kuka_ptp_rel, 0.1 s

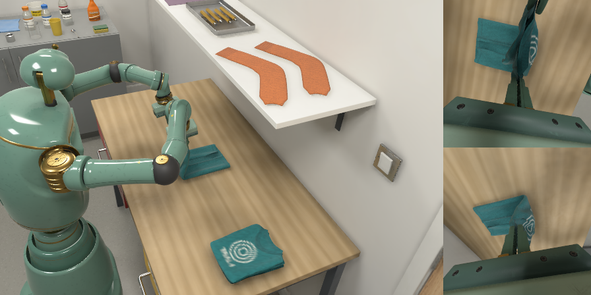R joints 107 30 -87 98 -118 96 -50, 545 -76 168, 16 20 -97, -99 3 -15, 5. L joints 99 27 -76 97 119 -109 15, 542 65 169, 15 -18 -97, -99 -2 -15, 3. Torso joints 241. Base. Camera 153 -1245 1142, 34 71 -62, 91 -40 3

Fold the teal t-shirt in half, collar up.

R: PTP_REL {A1 -0.44, A2 -1.34, A3 -0.35, A4 -3.70, A5 -0.34, A6 -1.26, A7 -1.71}
R: GRIP(2.1)
L: PTP_REL {A1 -0.80, A2 -1.20, A3 0.63, A4 -3.67, A5 -2.15, A6 0.84, A7 -2.92}
L: GRIP(0.8)
